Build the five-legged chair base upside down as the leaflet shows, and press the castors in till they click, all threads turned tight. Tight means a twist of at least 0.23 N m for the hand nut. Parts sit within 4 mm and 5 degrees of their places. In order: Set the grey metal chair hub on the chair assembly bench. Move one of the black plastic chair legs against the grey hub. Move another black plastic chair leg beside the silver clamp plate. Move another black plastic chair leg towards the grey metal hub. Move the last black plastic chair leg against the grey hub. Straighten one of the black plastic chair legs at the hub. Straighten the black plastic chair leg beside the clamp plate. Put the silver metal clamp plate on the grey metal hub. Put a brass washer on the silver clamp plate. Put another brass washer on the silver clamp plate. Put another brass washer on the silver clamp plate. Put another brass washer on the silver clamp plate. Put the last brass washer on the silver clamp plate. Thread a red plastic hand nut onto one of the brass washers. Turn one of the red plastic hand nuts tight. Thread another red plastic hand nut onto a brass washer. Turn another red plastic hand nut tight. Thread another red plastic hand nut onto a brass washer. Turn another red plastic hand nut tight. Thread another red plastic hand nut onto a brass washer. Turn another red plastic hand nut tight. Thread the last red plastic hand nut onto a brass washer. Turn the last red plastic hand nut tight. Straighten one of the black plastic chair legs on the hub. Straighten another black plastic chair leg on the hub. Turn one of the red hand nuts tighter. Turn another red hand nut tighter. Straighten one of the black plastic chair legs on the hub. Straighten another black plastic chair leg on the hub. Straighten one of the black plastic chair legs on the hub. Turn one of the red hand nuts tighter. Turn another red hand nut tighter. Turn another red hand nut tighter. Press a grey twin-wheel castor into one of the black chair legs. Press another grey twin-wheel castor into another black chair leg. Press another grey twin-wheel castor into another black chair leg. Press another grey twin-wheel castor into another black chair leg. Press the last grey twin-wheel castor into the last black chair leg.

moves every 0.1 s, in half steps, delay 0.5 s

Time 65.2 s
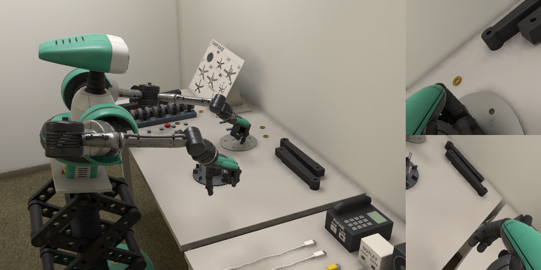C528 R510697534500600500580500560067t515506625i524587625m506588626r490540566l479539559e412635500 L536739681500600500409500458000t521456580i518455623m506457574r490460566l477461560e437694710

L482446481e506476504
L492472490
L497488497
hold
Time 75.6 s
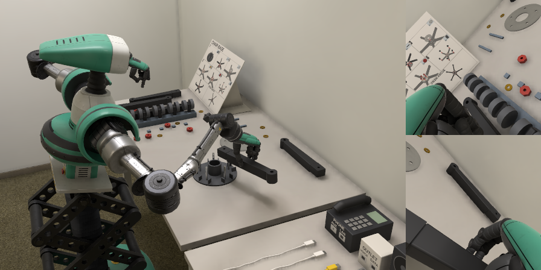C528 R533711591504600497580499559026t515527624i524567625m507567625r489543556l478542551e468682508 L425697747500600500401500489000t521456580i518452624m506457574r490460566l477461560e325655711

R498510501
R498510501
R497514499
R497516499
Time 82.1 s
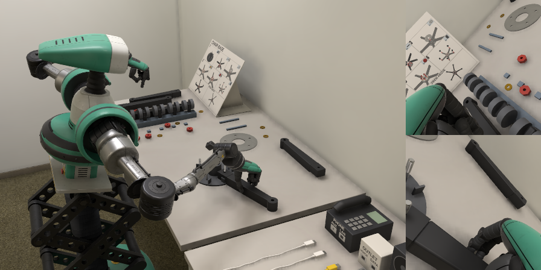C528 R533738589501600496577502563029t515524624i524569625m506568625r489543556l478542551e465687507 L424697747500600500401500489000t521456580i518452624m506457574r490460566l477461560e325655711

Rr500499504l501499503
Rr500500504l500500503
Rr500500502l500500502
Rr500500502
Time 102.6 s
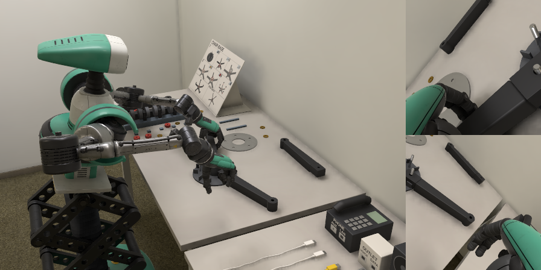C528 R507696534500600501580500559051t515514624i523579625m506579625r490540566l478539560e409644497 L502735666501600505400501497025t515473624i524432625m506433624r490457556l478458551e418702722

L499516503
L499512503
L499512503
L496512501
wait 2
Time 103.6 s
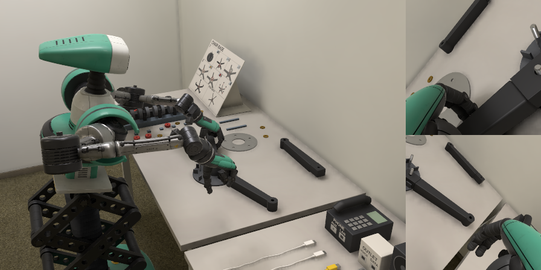C528 R507697534500600501581500559051t515514624i523579625m506579625r490540566l478539560e409644497 L502735666499600505400500497026t516473624i524432625m507433624r490457556l478458551e418701722

L493514498511498502500
L491516499
L498518501503504503500
L508520504501508504500
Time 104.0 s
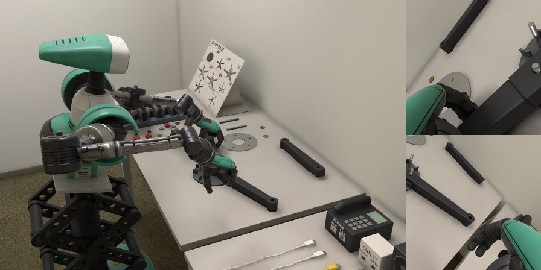C528 R507696534500600501581500559051t515514624i523579625m506579625r490540566l478539560e409644497 L502735666500600509400500497026t516473624i524432625m507433624r490457556l478458551e419701722

L510520503
L503520501499498503500
L492522501499492503500
L485526501499492503500
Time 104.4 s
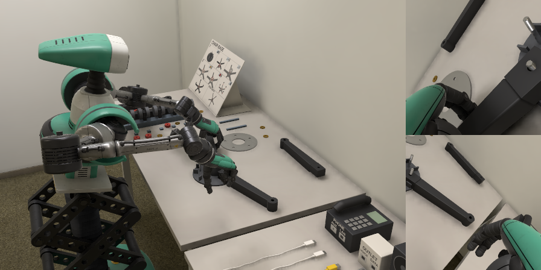C528 R507696534500600501581500559051t515514624i523579625m506579625r490540566l478539560e409644497 L502735666500599516400500495026t516473624i524432625m507432624r490457556l478458551e421700721

L488534502
L495544504497502503500
L498550505495504504500
L498552505494502507500
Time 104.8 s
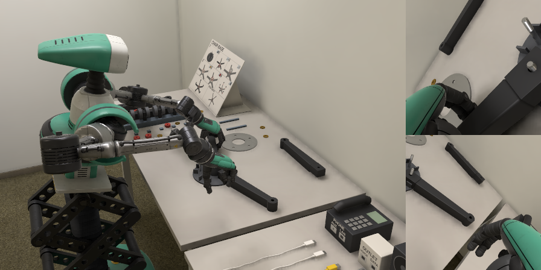C528 R507696534500600501581500559051t515514624i523579625m506579625r490540566l478539560e409644497 L503735666500599516400500498026t515473624i524432625m507432624r490457556l478458551e422700720

hold
L498544505
hold
hold
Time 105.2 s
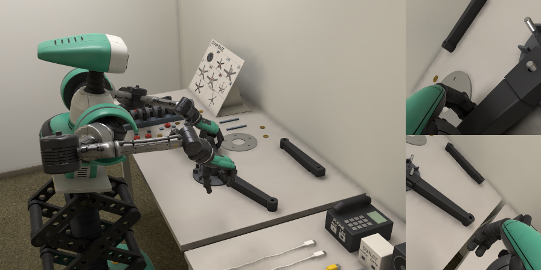C528 R507696534500600501580500559051t515514624i523579625m506579625r490540566l478539560e409643497 L502735666501599515400502495025t514472623i524432625m507432624r490457556l478458551e421701721

L497532503
L497524503
L497518503
L497514503
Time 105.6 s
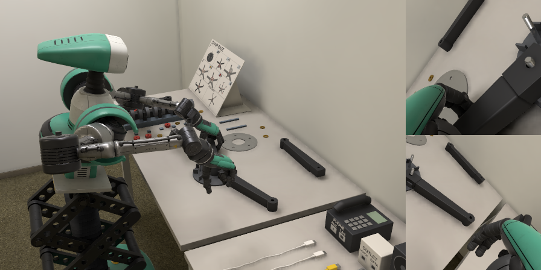C528 R507696534500600501580500559051t515514624i523579625m506579625r490540566l478539560e409644497 L502737666500599512400501496025t514473623i524432625m507433623r490457556l478458551e420702721

L497512503
hold
hold
L499514503507500502500
L498512501513500501500
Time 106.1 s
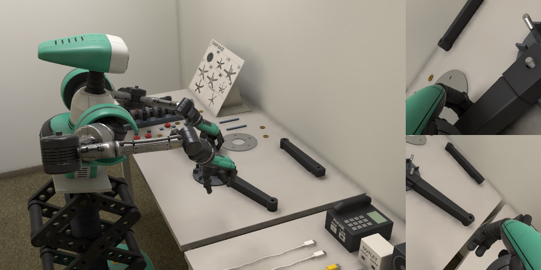C528 R507697534500600501581500559051t515514624i523579625m506579625r490540566l478539560e409644497 L502737666499599512400500496026t514473623i524432625m507433623r490457556l478458551e420702721

L498512501516500503500
L496512501514500503500
L492516501510498503500
L490518502
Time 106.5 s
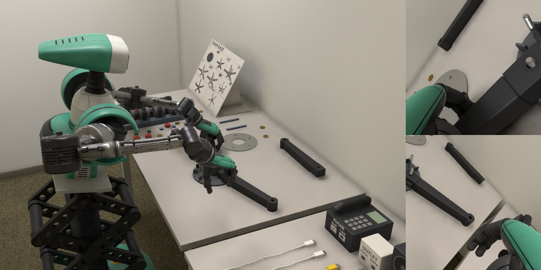C528 R507696534500600501581500559051t515514624i523579625m506579625r490540566l478539560e409644497 L502737666499599512400500496026t515473623i524432625m507433624r490457556l478458551e420701721

L499520503501504504500
L508522504501508504500t503470489
L510522503
L503522503501498504500
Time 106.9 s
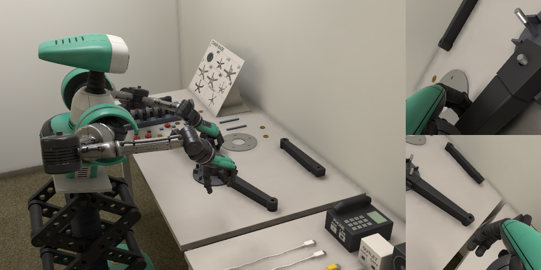C528 R507696534500600501581500559051t515514624i523579625m506579625r490540566l478539560e409644497 L502737666499597522400500496026t515473623i524432625m507432624r490457556l478458551e423701719

L493524505499492503500
L484528504499492503500
L487536505497496503500e489508506
L494546507495502504500e488508507
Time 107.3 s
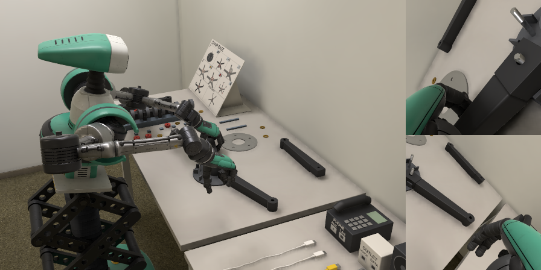C528 R507696534500600501581500559051t515514624i523579625m506579625r490540566l478539560e409644497 L503737666500597524400500498026t514473623i524432625m507432624r490457556l478458551e423701719

L496552506496504506500
L496552506496502506500
L496554506
L496554506
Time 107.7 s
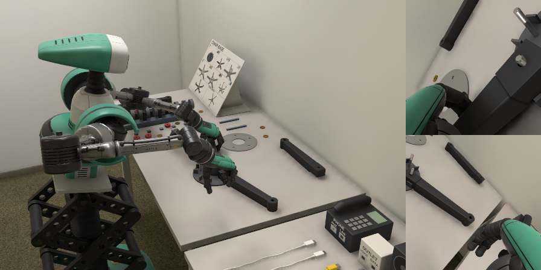C528 R507696534500600501581500559051t515514624i523579625m506579625r490540566l478539560e409644497 L502737666500597523400501494025t513472623i524432625m507432624r490457556l478458551e423702718

L505502502501500502500
L505502502
hold
hold
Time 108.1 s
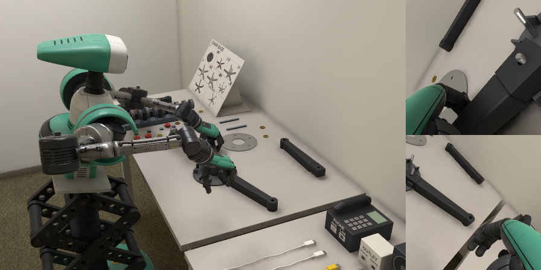C528 R507696533500600501580499559051t515514624i523579625m506579625r490540566l478539560e409644497 L502738666502598520400503495025t513473623i524433624m507433623r490457556l478458551e422701720

hold
L499500503
L501494502
L501488502
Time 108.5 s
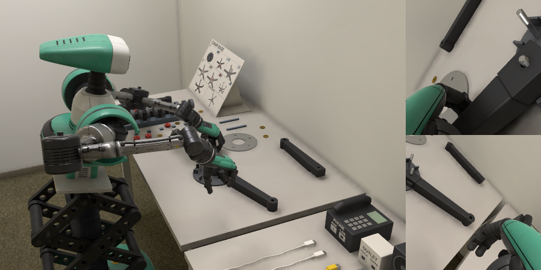C528 R508697534500600500580500559051t515514624i523579625m506579625r490540566l478539560e409644497 L503738666502598520400503495025t512473623i524433625m507432624r490457556l478458551e422702720

L500484500
hold
L500494500
hold
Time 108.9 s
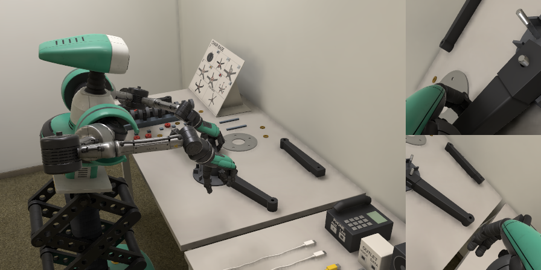C528 R507696534500600501581500559051t515514624i523579625m506579625r490540566l478539560e409644497 L503738666501598520400502495026t513473623i525432625m507432624r490457556l478458551e422702720

hold
L497498499504500499500
L495498498510498498500
L495498498513498500500
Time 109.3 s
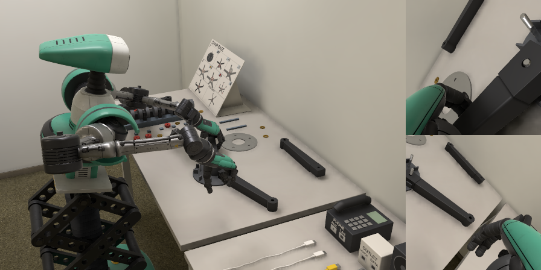C528 R507696534500600501581500559051t515514624i523579625m506579625r490540566l478539560e409644497 L503736666501598520400502495026t513473624i525432625m507432624r490457556l478458551e423701720

L495498498511498500500
L493502498506498500500
L494506500504498500500
L500506500503502501500
L506504500500504500500
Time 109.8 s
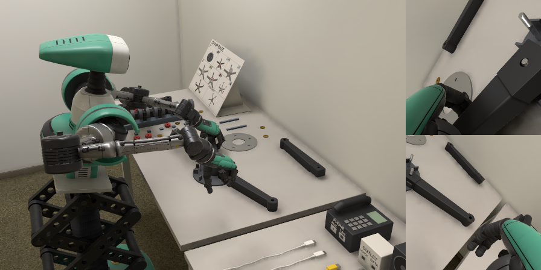C528 R507696534500600501581500559051t515514624i523579625m506579625r490540566l478539560e409644497 L502735666502597523400503495026t513473624i525432625m507432624r490457556l478458551e423701719

L506502500
L503502501500498500500
L496502500500496500500
L493504498500496500500
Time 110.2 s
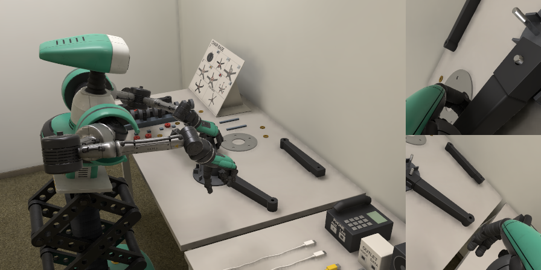C528 R508697534500600501580500559051t515514624i523579625m506579625r490540566l478539560e409644497 L501736666501596529400503494026t514473624i525432625m507432624r490457556l478458551e424701718

L496512500497498499500
L498518501496502500500
L499522503494502500500
L499526503
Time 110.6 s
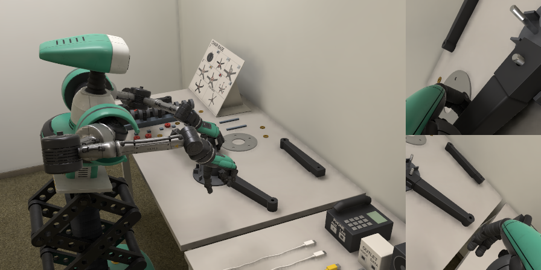C528 R508697534500600501580500559051t515514624i523579625m506579625r490540566l478539560e409644497 L503737666501596529400503495026t513473624i525432625m507432624r490457556l478458551e425701718

L498528501
hold
hold
L499518503
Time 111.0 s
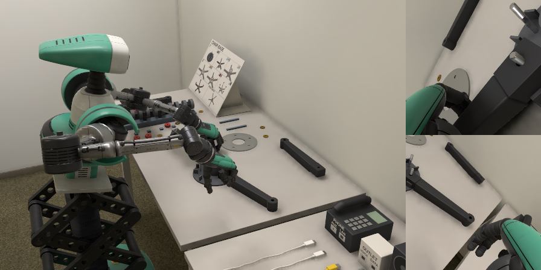C528 R507696534500600501580500559051t515514624i523579625m506579625r490540566l478539560e409644497 L502738666502596528400504493026t513473624i524433625m507432624r490457556l478458551e424702718

L499508503500502504500e500494504
hold
L498508501
hold
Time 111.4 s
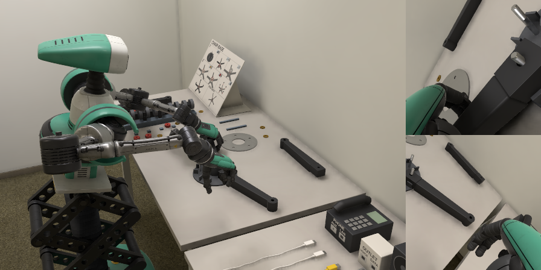C528 R507696534500600501580500559051t515514624i523579625m506579625r490540566l478539560e409644497 L502738666504597526400505493026t513473624i523433624m507433624r490457556l478458551e423702718

hold
L500506500505502507500
L502502499508502510500
L502502499510504511500
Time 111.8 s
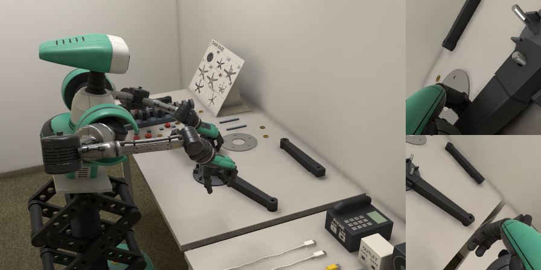C528 R507697534500600501580500559051t515514624i523579625m506579625r490540566l478539560e409644497 L502738666503597525400505494026t514474624i524433625m507433624r490457556l478458551e423701719

L502502499510504509500
L497504499507500506500
L494508500
L501512502503504501500
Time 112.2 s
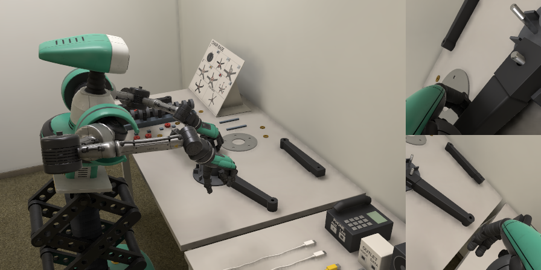C528 R507696534500600501581500559051t515514624i523579625m506579625r490540566l478539560e409644497 L502738666501596527400503495026t514473624i524433625m507433624r490457556l478458551e423701719

L509512501503510501500
L510512503501506504500
L505514502500498504500t503468487i498513496m499511496
L496516501499492503500
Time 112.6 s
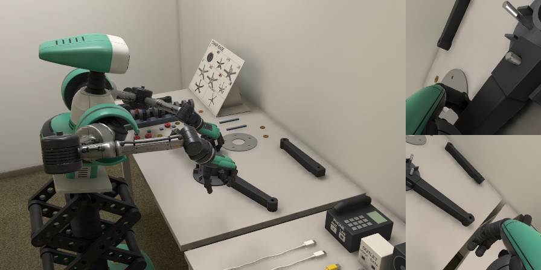C528 R507697534500600501581500559051t515514624i523579625m506579625r490540566l478539560e409644497 L502738666497595532400499495026t514473624i524433625m507433624r490457556l478458551e427700717

L488518502499490503500
L491526503499496503500
L495536504497502503500
L495542504496504506500
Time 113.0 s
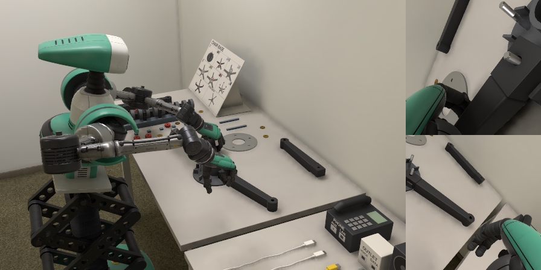C528 R507696534500600501581500559051t515514624i523579625m506579625r490540566l478539560e409644497 L503738666499594533400499499025t514474624i524435624m507434624r490457556l478458551e427700717

L495546504496502508500
L495546504
L495548504
hold
